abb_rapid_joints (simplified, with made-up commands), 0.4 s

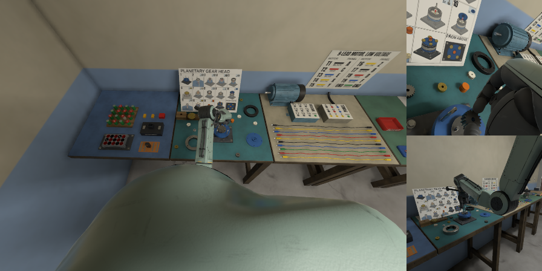R joints 24 14 97 -27 -83 42, 571 -304 997, 0 -3 -100, 35 -94 3, 9, tips 23 35 129, 24 74 131, 8 53 76, -13 51 67. Torso joints 808. Base. Camera 95 -23 1772, 48 -17 -86, -33 -94 0
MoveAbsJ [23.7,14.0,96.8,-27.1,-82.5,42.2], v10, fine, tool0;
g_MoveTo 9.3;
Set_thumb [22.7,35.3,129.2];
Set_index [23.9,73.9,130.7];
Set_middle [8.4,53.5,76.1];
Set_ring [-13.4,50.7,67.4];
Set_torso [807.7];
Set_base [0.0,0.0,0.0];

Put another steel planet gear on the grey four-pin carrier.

MoveAbsJ [23.7,13.8,95.4,-27.2,-80.6,43.1], v30, fine, tool0;
g_MoveTo 0.0;
Set_thumb [23.4,45.3,124.8];
Set_index [25.7,64.0,125.7];
Set_middle [8.4,53.5,76.0];
Set_ring [-13.4,50.8,67.3];
